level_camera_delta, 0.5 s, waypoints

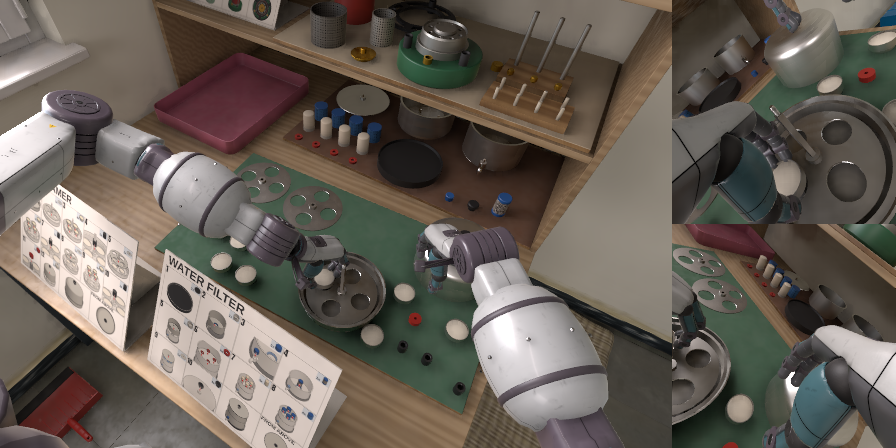R 236 751 491, 0 100 0, -1 0 100, 69, tips 21 13 153, 34 103 155, 9 103 154. L 0 860 536, -1 100 1, -79 0 -62, 46, tips 22 -23 153, 34 -89 154, 9 -90 154. Base. Camera 926, 3 77 63, 100 -3 0

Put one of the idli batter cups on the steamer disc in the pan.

R500499500500500500501t500500500i500500500m500499500 L499512498500500500485t501487498i499506499m500507498 B500500500
